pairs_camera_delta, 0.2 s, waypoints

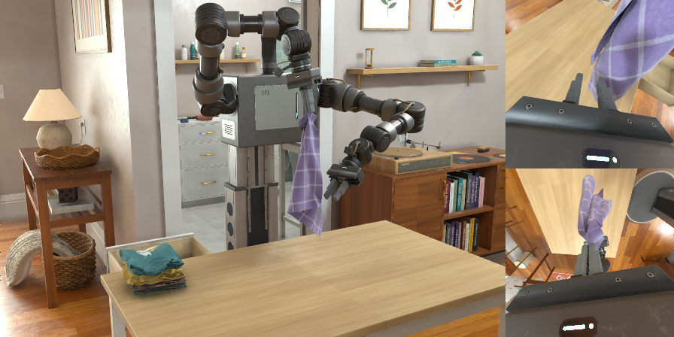R 179 -186 1663, 22 96 15, -62 1 79, 2. L 258 88 1726, -54 69 -48, -74 -13 65, 27. Base. Camera 1445, -1 -98 -21

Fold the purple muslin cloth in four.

R: position x=+0 y=+0 z=+0 grip=-2 | L: position x=-13 y=+7 z=-13 | base forward=+0 left=+0 turn_left=+0.0
